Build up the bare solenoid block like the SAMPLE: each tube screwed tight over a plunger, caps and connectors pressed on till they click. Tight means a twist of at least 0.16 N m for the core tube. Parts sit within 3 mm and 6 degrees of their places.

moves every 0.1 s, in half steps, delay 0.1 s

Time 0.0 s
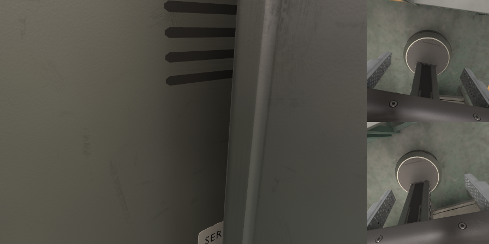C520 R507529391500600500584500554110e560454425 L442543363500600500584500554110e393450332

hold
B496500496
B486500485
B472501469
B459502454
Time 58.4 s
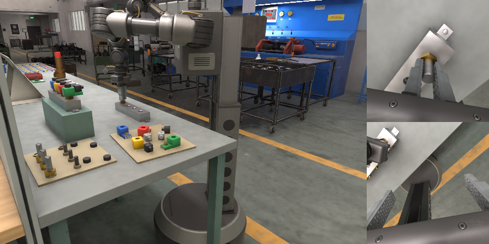C520 R438529620500600500488500599110e430454682 L422589581500600500545500589016e422497525

L500500500500616500500
L500500500500618500500
L500500500500618500500e506472509
L501500502500620500500
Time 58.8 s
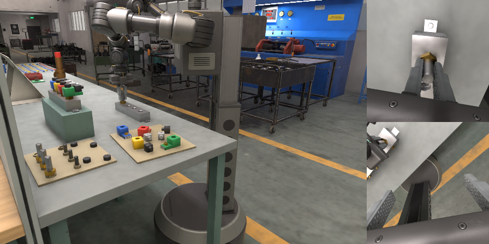C520 R438529620500600500488500599110e430454682 L421589581500600500590500543016e423492527

L501500502500620500500
L503500501500618500500e507474517
L503500501500618500500
L503500501500618500500
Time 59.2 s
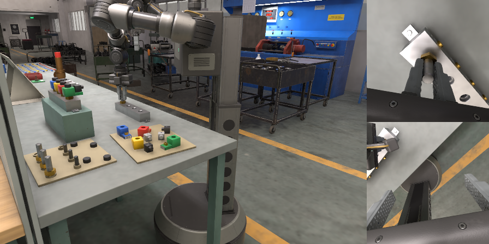C520 R438529620500600500488500599110e431454682 L421589581500600500593500464016e424487529

L503500501500620500500e509472518
L503500501500618500500
L504500500500618500500e504488505
L504500500501618502500e500500500
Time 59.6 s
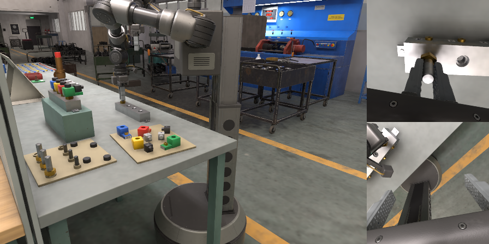C520 R438529620500600500488500599110e430454682 L421589581500600500530500405016e426481532

L504500499500620500500e499504496
L504500499500620500500
L504500499500618500500e499504498
L504500499500618500500
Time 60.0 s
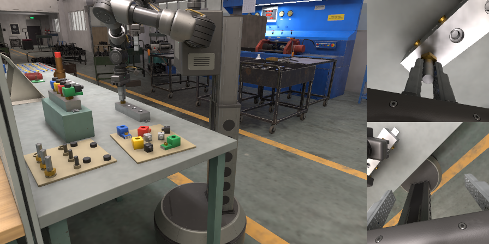C520 R437529620500600500488500599110e430454682 L421589582500600500461500408016e426481532

L504500499500618500500e497506493
L504500499500618500500
L503500497500618500500e499504496
L503500497500618500500e499500498
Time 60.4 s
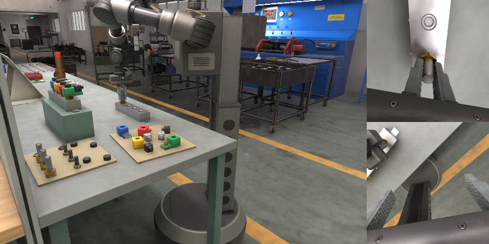C520 R437529621500600500488500599110e431454682 L421589582500600500407500464016e426481532

L503500497500618500500e497504493
L501500497500618500500e499500498
L501500497500618500500e501498502
L501500497500618500500e499502498
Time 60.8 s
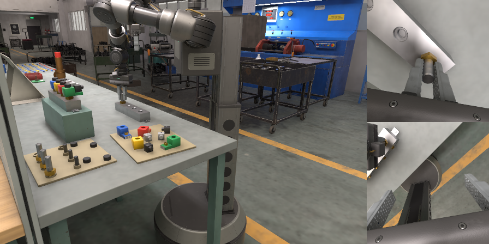C520 R438529621500600500488500599110e430454682 L421589582500600500414500551016e426481533

L501500497500620500500
L501500497500612500500
L501500497500588500500
L501500497501554502500
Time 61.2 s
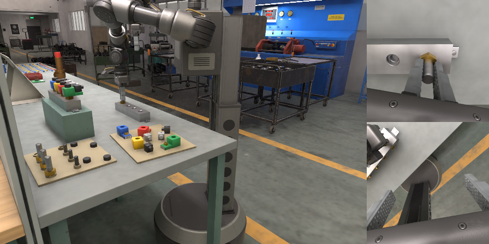C520 R437529620500600500488500599110e430454682 L421589581500600500473500596016e427479534

L502500499500524500500
L502500499500510500500
hold
hold
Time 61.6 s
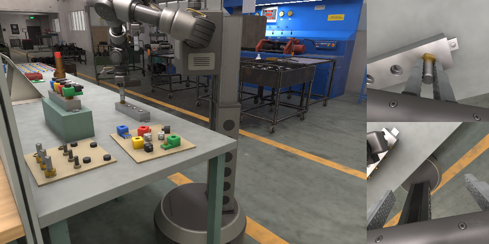C520 R437529620500600500488500599110e430454682 L421589581500600500490500600016e427479534

hold
L502500499500516500500
L502500499500532500500
L502500499500540500500
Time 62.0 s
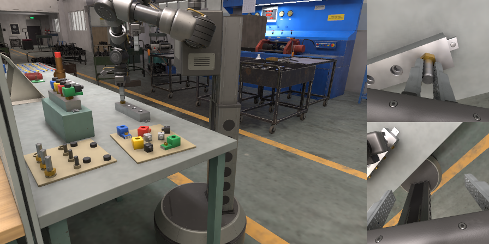C520 R437529620500600500488500599110e430454682 L421589581500600500493500600016e427478534

L499500498500534500500
L500500500500520500504
hold
hold
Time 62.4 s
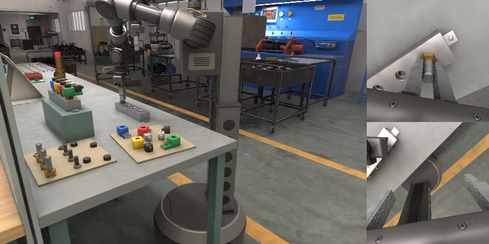C520 R438529620500600500488500599110e431454682 L422589581500600500515500599016e428477536

hold
hold
L499500498501502502510
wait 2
L500500500500500500500
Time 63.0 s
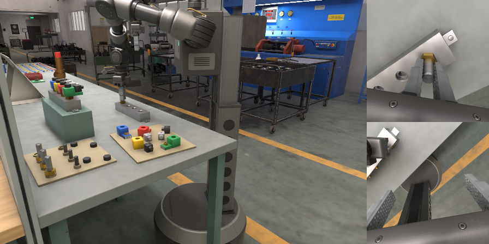C520 R438529621500600500488500599110e431454682 L422589581500600500516500599024e428477535

hold
hold
L500500500500478500500
L500500500500442500500
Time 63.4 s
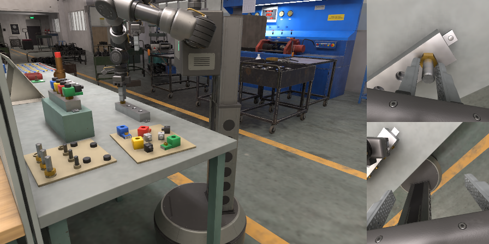C520 R438529620500600500488500599110e430454682 L422589581500600500512500599026e428477535

L500500500500412500500
L500500500500398500500
L500500500500418500500
L500500500500456500500
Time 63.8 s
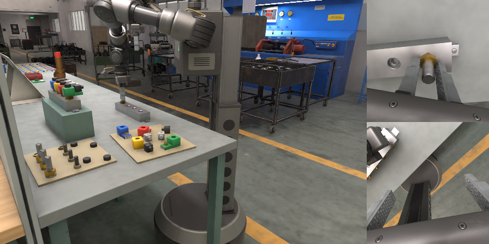C520 R438529620500600500488500599110e430454682 L421589581500600500454500589026e426481533

hold
L500498500500498500500
L502500499500500500474
hold
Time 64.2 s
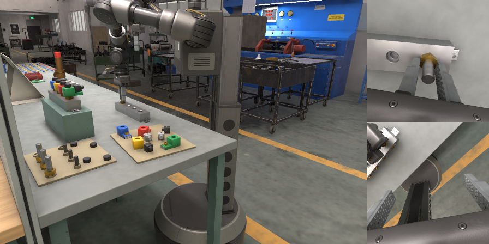C520 R438529620500600500488500599110e430454682 L421589581500600500448500586026e426482532

hold
hold
hold
hold
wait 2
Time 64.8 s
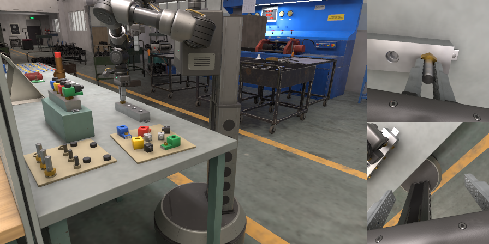C520 R438529620500600500488500599110e430454682 L421589581500600500449500586016e426482532

L501500497500542500500
L501500497500578500500
L502500499500578500500
L502500499500550500500
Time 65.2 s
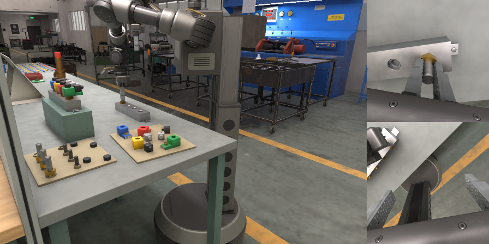C520 R438529621500600500488500599110e430454682 L421589581500600500477500597016e426480533

L502500499500526500500
L502500499500512500500
hold
hold
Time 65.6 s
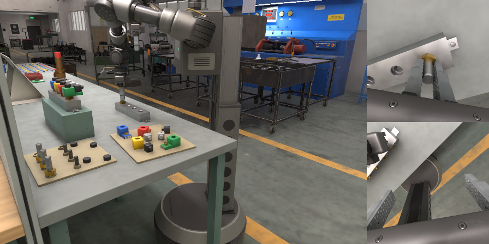C520 R438529620500600500488500599110e430454682 L421589581500600500492500600016e427479534

L502500499500502500511
hold
hold
hold
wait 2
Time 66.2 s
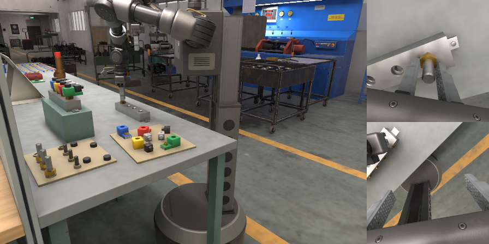C520 R438529620500600500488500599110e431454682 L422589581500600500493500600027e427479534

L500492500
L500478500
L499460498
L501442497500498500500
L507442484500490500500
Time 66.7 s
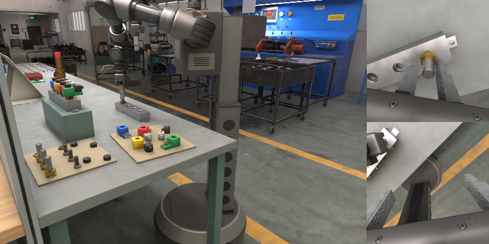C520 R438529620500600500488500599110e430454682 L422585581500600500493500600027e428476533

L518460465500482500500
L529482437500472500500
L536498412500466500500e497488423
L538504396500460500500e499490412
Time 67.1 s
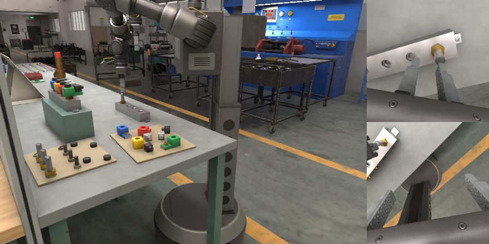C520 R438529621500600500488500599110e431454682 L425577575499600500482500598027e429469526

L539506387499458498500e502494404
L538506386499454498500e507498398
L534508385499452498500e512500396
L529508385500448500500e518502394
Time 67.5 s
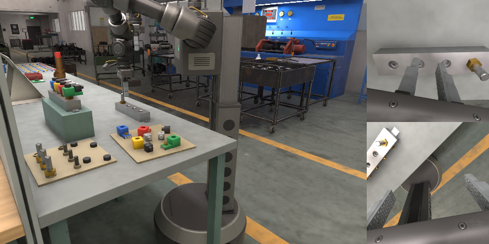C520 R438529620500600500488500599110e430454682 L432578554500600500455500589027e429468507

L525508384500446500500e524508387
L520508384500446500500e530526371
L514510380499444498500e540536363
L506510381500442500500e553546358
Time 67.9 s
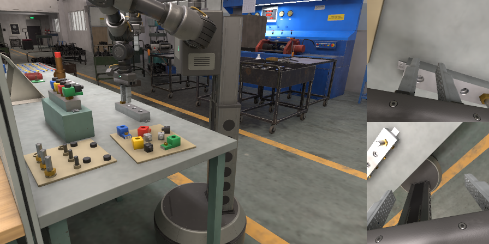C520 R438529620500600500488500599110e430454682 L437580531499600500426499568027e434470484

L499508380500442500500e567550361
L494510382500442500500e576552372
L485508383499442498500e581540390
L478510386497442499500e580542403
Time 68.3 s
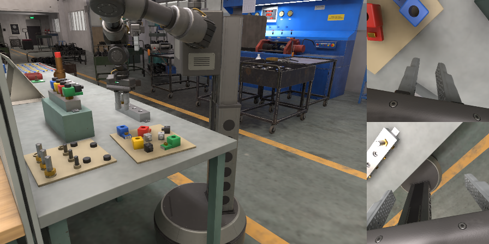C520 R438529620500600500488500599110e431454682 L436582505500600501404499529027e450481451

L470508387498442501500e577538419
L462508390498442501500e566528439
L454508391498444501500e552516458
L446510397500448500500e534514473
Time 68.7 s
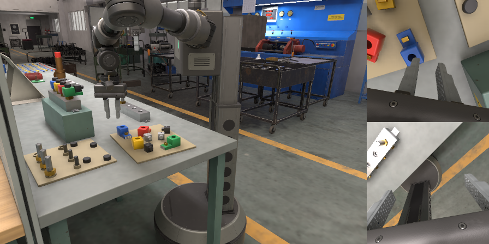C520 R438529620500600500488500599110e431454682 L430583483500600500401500490027e464487438

L438510400500448500500
L432508405498452501500
L424508408498454501500
L421506415498458501500
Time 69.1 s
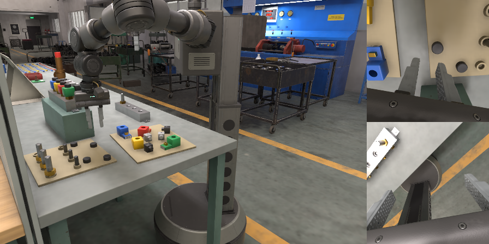C520 R438529620500600500488500599110e430454682 L420585466500600501408501460027e466490436

L420506424499460503500
L431504441499464503500
L449504460498468501500
L470502480498478501500
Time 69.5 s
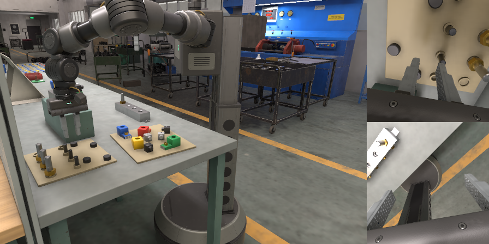C520 R438529620500600500488500599110e430454682 L405586450500600501423501436027e461492440

L486500493498488501500
hold
hold
hold
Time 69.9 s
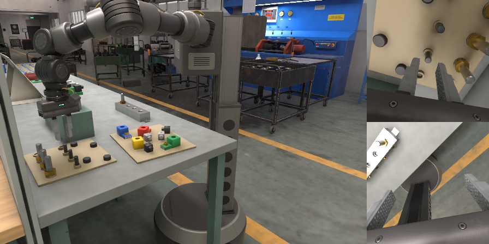C520 R438529620500600500488500599110e430454682 L402587448500600500430500428027e458493442

L498512501
L498524501
L498538501
L498544501
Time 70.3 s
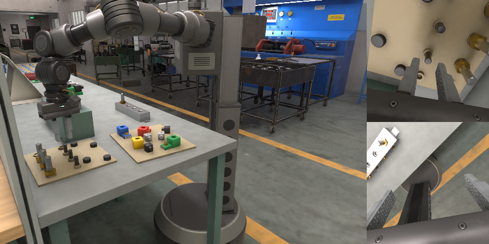C520 R438529620500600500488500599110e430454682 L401589448500600500430500429027e457494442

L500538500
L500524500e502524495
L501510502e504516494
Le503510497
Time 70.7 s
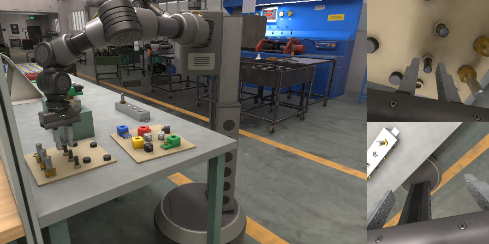C520 R438529620500600500488500599110e430454682 L401596448500600500430500429027e456499442

hold
L500500500500500500473
hold
L500500500
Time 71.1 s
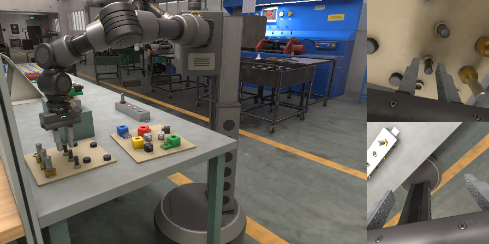C520 R438529620500600500488500599110e431454682 L401596448500600500430500429023e456500442

hold
hold
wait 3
L500488500
L503474503500498500500
